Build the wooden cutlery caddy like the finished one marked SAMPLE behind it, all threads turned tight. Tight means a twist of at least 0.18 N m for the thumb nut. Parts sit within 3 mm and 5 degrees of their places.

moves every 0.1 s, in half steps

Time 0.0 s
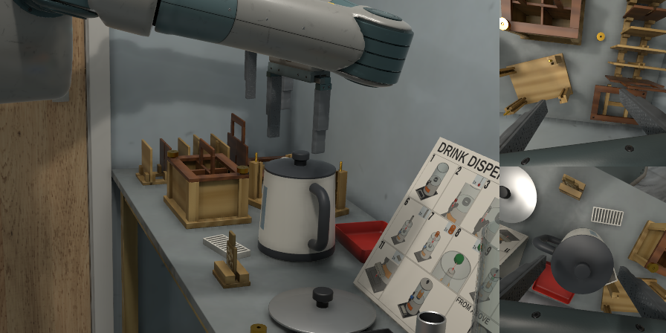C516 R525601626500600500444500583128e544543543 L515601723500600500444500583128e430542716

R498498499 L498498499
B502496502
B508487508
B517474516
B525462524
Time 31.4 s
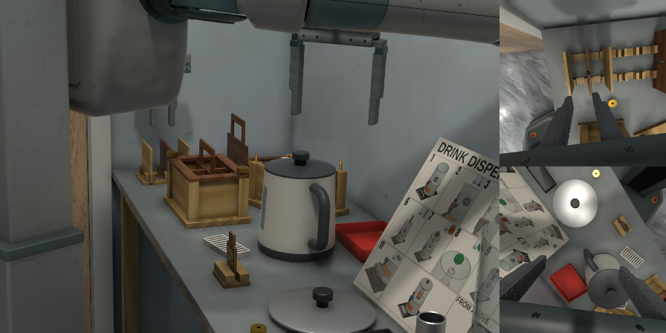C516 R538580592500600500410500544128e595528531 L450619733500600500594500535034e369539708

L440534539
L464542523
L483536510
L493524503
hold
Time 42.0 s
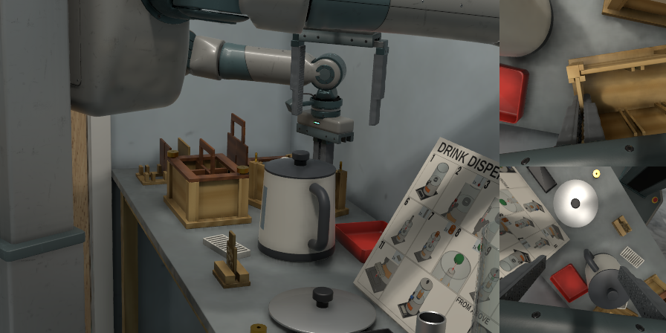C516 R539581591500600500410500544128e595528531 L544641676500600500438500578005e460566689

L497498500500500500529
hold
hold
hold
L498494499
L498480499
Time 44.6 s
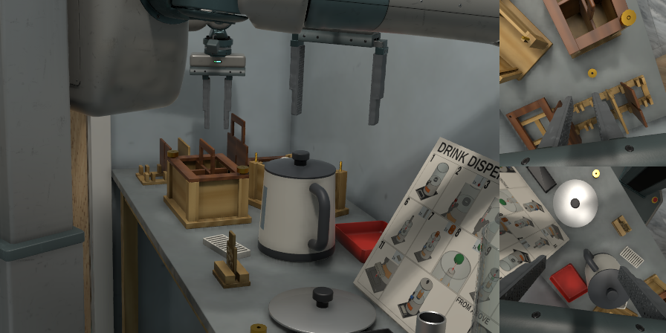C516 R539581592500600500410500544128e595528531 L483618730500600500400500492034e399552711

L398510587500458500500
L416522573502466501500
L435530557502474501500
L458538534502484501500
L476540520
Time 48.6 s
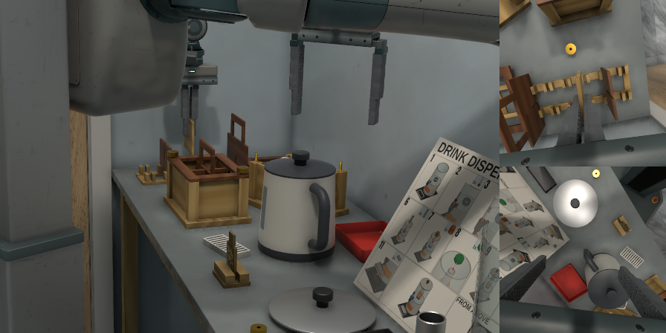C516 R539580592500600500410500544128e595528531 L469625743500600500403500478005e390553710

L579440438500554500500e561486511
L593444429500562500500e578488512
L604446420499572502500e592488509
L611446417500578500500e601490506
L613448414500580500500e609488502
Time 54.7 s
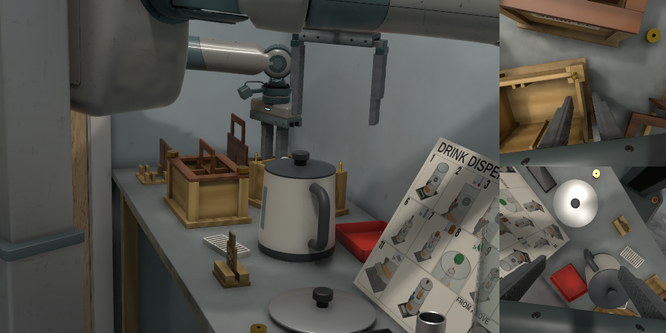C516 R539581592500600500410500544128e595528531 L519641707500600500438500578034e434564703

L498486499
L498470499
L498446499
L498426499
L494420501500498500500e500460517
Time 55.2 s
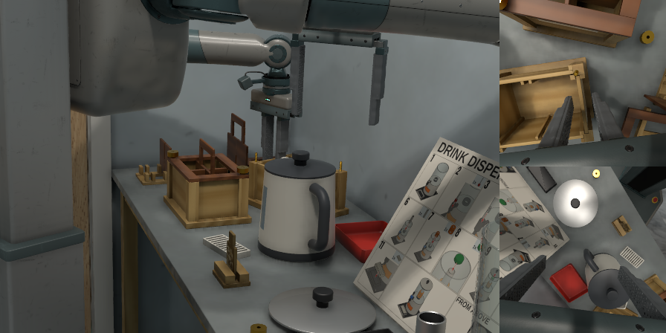C516 R539581592500600500410500544128e595528531 L519634707500600500438500578034e434562704

L487426505500496500500
L471438513500488500500
L451452524499478502500
L426462538499464502500
L406470548499452502500
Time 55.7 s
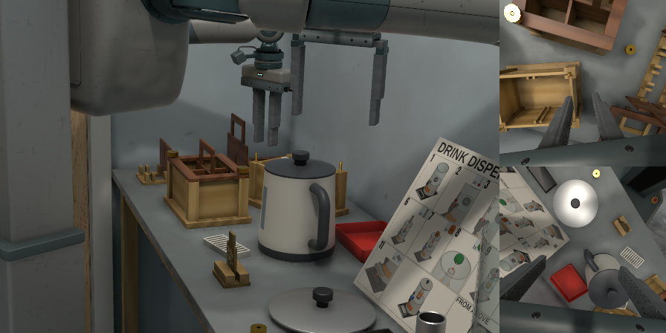C516 R539581591500600500410500544128e595528531 L514622710500600500431500573034e427555708

L386480559500442500500
L375484568500432500500
L366490571500424500500
L362492573500420500500e382480507
L363494571500420500500
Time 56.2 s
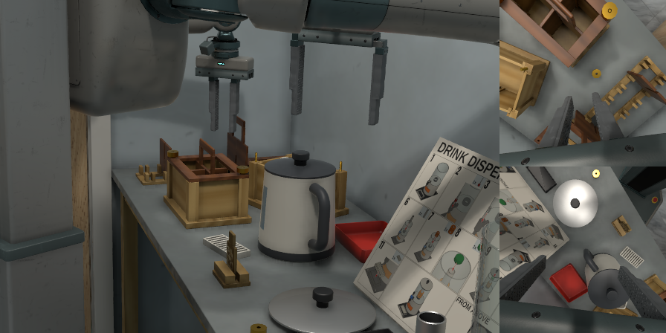C516 R539581592500600500410500544128e595528530 L486618725500600500404500528034e402553711

L366494571500424500500
L373498567499430502500
L385506561499440502500
L405516550499450502500
L425526540502462501500
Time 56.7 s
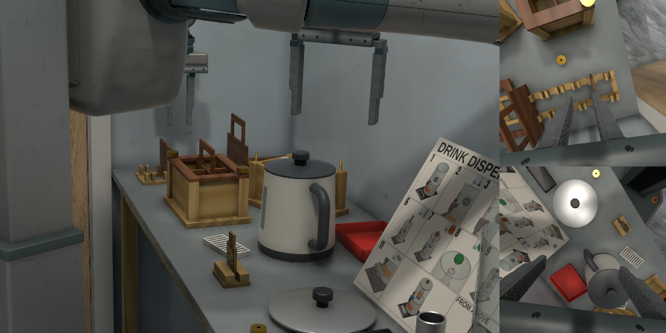C516 R538580592500600500410500544128e595528530 L460619739500600499402500479034e380549709

L449532527502476501500
L468538514502488501500
L484534506
L494524498
hold
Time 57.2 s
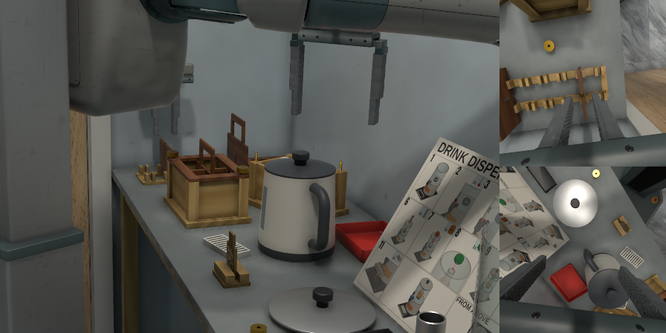C516 R539581592500600500410500544128e595528531 L453627743500600500405500468034e376550708

hold
hold
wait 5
L501514498
L501532498
L500556497
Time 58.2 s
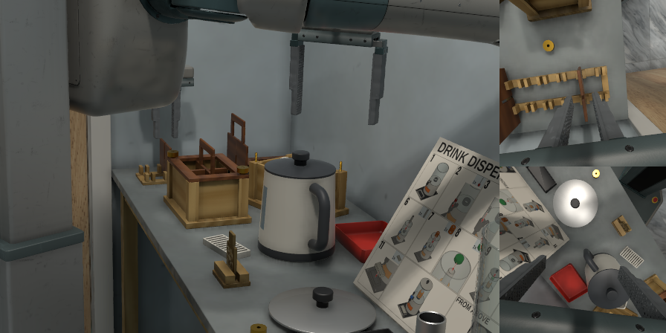C516 R539580592500600500410500544128e595528531 L453629743500600500405500468034e376551707

L500570497e513524495
L500568497
L500554497501498498500
L500532497
hold
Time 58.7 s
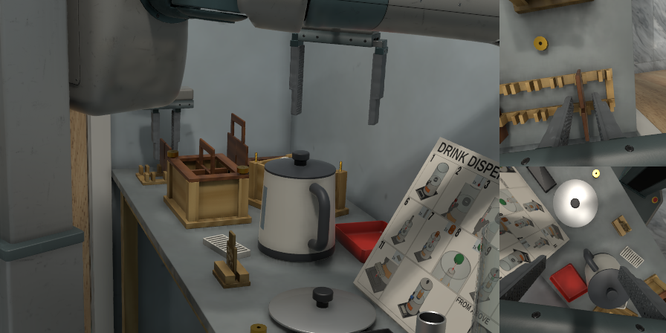C516 R539581592500600500410500544128e595528531 L453642742500600500405500467034e378556706

hold
hold
L500496497500500500466
hold
hold
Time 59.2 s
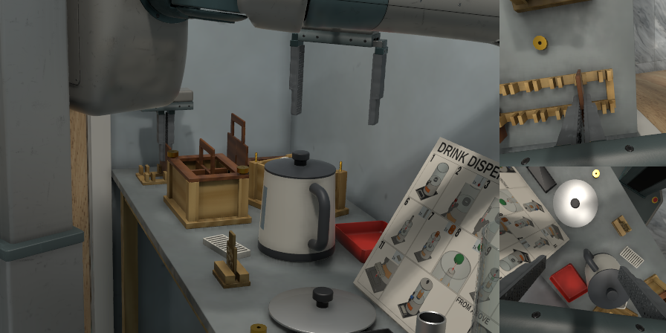C516 R539581592500600500410500544128e595528531 L453643742500600500406500467005e378556706

hold
L500494497
L500476497
L501454498
L501428498
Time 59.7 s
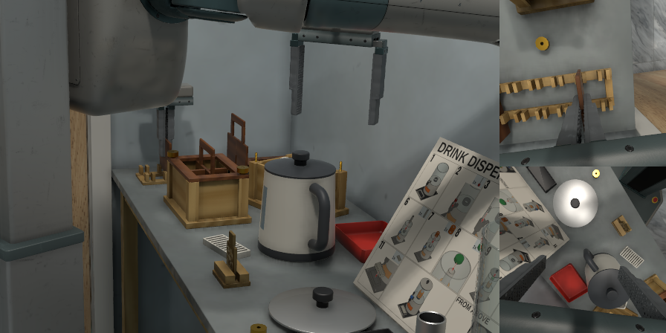C516 R539581592500600500410500544128e595528531 L453638743500600500406500467005e378555706

L502412497500502500500
L510410490500506500500
L522414484500510500500
L540426472499518502500
L559434459499526502500
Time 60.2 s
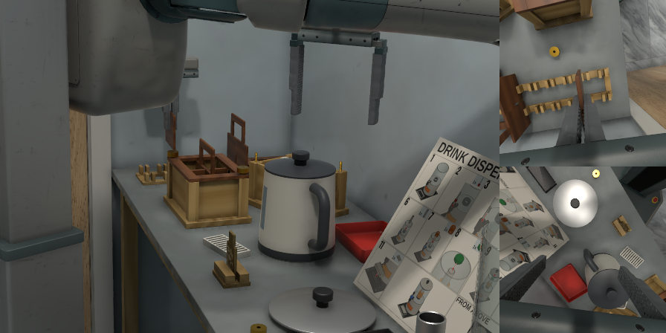C516 R538580592500600500410500544128e595528531 L458621740500600500403500474005e377549708

L580444444499536502500
L598452432500544500500e577502516
L612460423500550500500
L622466415500556500500
L627468412500560500500
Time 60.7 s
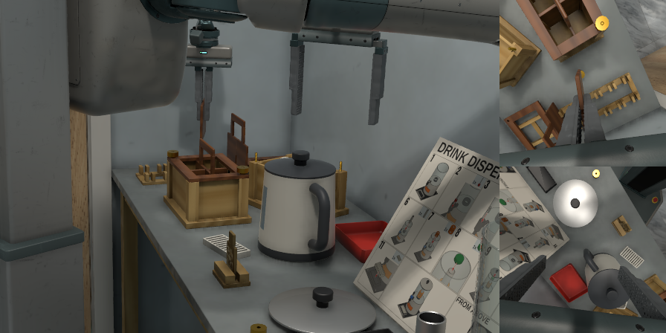C516 R539581592500600500410500544128e595528531 L480612725500600500400500508005e393550711

L630468411500562500500
L629468413500562500500
L629470413498564499500e635496493
L627470412498562499500
L626470413500560497500
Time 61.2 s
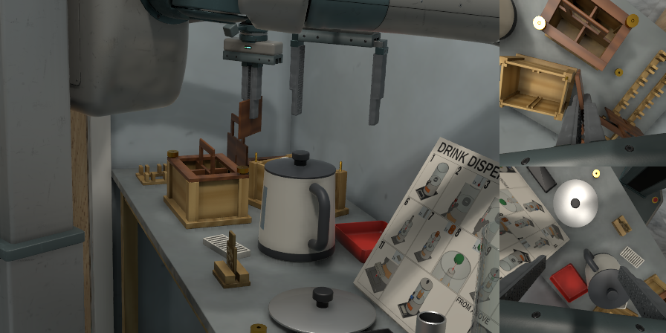C516 R539581592500600500410500544128e595528531 L508606707499600499415500552005e421550711

L617476419501552498500
L605488425501546498500
L589504438501536498500
L573520449501530498500
L554538462501520498500
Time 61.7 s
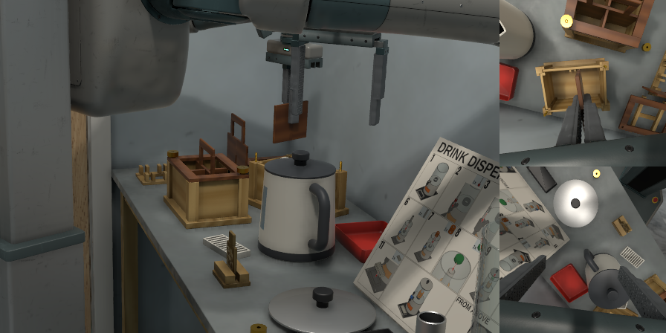C516 R539581591500600500410500544128e595528531 L528606693500600500434500575005e443550705

L536552474498514499500
L518556486
L506550495
L500532497
L498516499501500498500
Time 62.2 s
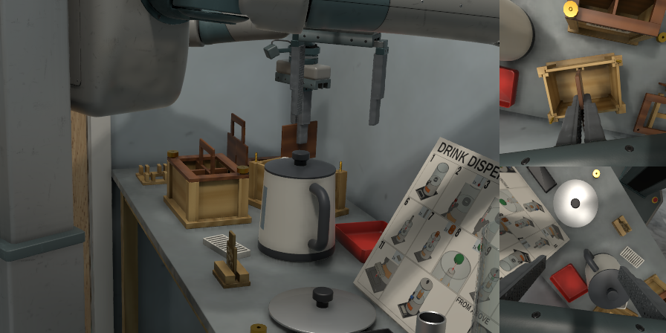C516 R539581591500600500410500544128e595528531 L532616691500600499437500578005e448555702

hold
hold
L498500499
Le506494499
hold
hold
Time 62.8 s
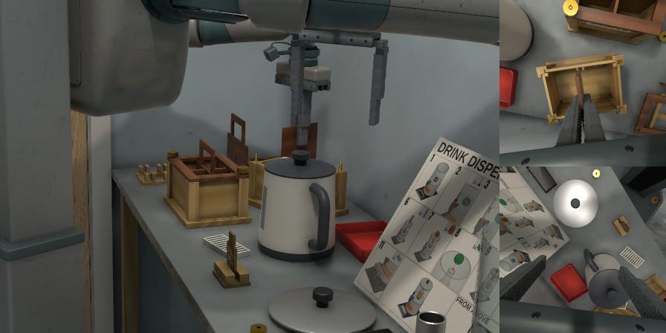C516 R539581591500600500410500544128e595528531 L532617691500600500438500578005e448555702

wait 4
L494498501
hold
hold
hold
L498498499
hold
hold
L498500499
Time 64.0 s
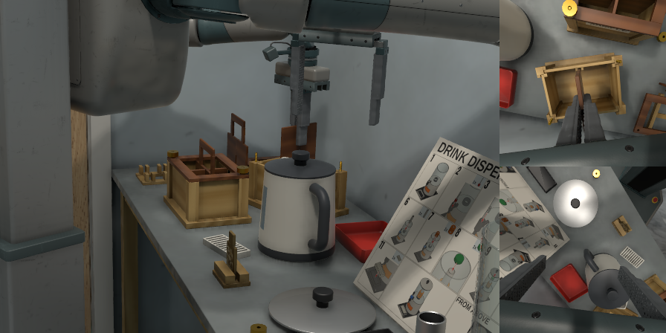C516 R539581591500600500410500544128e595528531 L532617691500600500437500578005e447555702

L498504499
L498508499
L498510499
L498508499
L498508499
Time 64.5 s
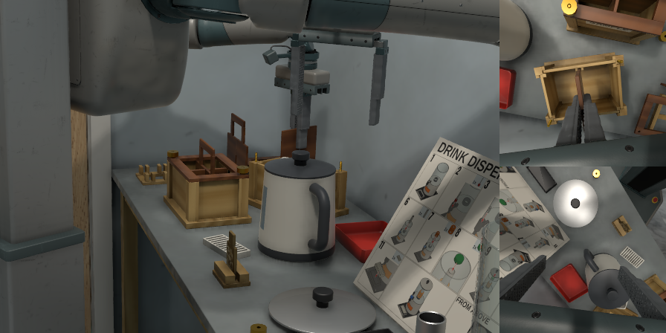C516 R539581591500600500410500544128e595528531 L532619691500600500437500578005e447556702

L497508498
L497510498
L497512498
L497512500
hold
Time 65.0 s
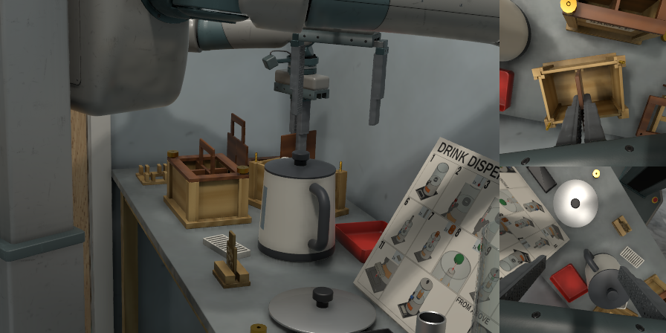C516 R539581591500600500410500544128e595528531 L532622691500600499437500578005e447557701

hold
L498498499
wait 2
L498516499
L498534499
L498556499
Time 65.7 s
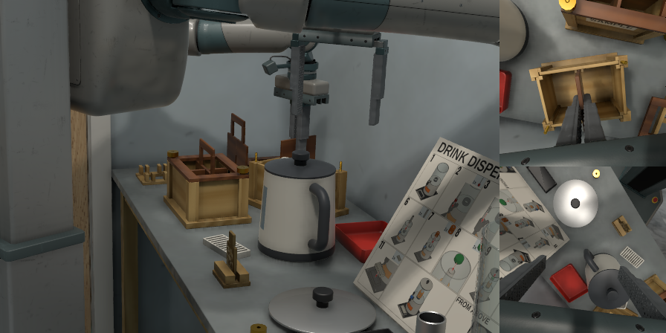C516 R539581591500600500410500544128e595528531 L532626691500600499438500578005e447558701

L498566499
L498570499
L497564500
L497552500
L498536499
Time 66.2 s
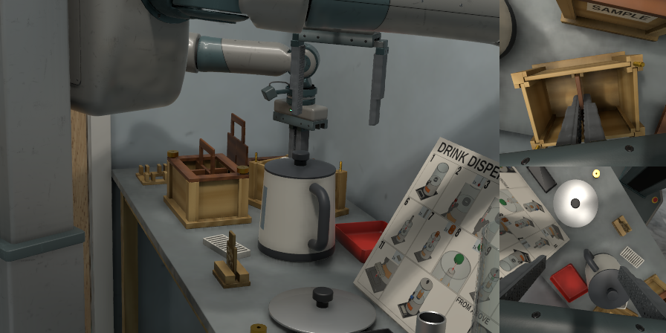C516 R539581591500600500410500544128e595528531 L532639691500600499437500578005e447565697

L498520499
hold
hold
hold
L498498499500500500529
hold
